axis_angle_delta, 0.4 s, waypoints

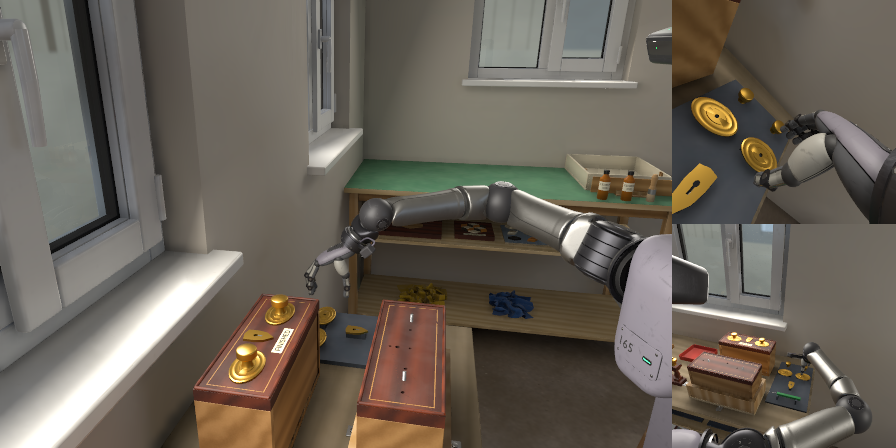R 539 -408 91, 2 7 -100, 93 -37 -1, 64, tips 13 1 105, 18 77 106, 3 78 105, -10 77 102. Base. Camera 676 578 603, -14 -93 -34, -99 15 0

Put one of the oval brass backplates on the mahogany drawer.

position: 0.7 -0.7 -1.3; rotation: -0.95 0.27 -0.16 4.3; gripper: 6.3; thumb: 0.0 0.0 0.0; index: 0.0 0.0 0.0; middle: 0.0 0.0 0.1; ring: 0.0 0.0 0.0
base: 0.0 0.0 0.0
